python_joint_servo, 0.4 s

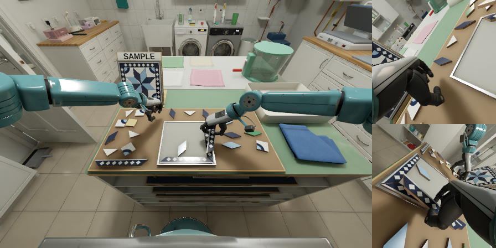R joints 99 41 -113 96 113 -36 -38, 489 -119 51, -1 0 -100, 22 98 0, 12, tips 18 29 107, 18 66 107, 6 45 63. L joints 103 32 -121 85 72 -31 42, 604 151 50, 0 -1 -100, -90 44 0, 19, tips 17 -23 106, 17 -70 107, 6 -43 74. Torso joints 307. Base. Head 0 49. Camera 146 0 509, 66 0 -75, 0 -100 0
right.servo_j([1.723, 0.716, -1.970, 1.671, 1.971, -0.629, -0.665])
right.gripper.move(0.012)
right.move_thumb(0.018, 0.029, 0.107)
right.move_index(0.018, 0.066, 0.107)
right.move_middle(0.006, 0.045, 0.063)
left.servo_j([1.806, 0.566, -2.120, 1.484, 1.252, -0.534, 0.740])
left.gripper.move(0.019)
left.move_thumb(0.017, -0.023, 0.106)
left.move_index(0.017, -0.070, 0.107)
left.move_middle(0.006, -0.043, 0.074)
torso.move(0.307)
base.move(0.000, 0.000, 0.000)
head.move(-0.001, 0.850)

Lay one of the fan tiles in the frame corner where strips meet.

right.servo_j([1.866, 0.557, -2.176, 1.730, 1.397, -0.419, 0.373])
right.gripper.move(0.000)
right.move_thumb(0.018, 0.039, 0.103)
right.move_index(0.019, 0.056, 0.103)
left.servo_j([1.789, 0.593, -2.118, 1.392, 1.196, -0.594, 0.897])
left.gripper.move(0.018)
head.move(-0.004, 0.850)
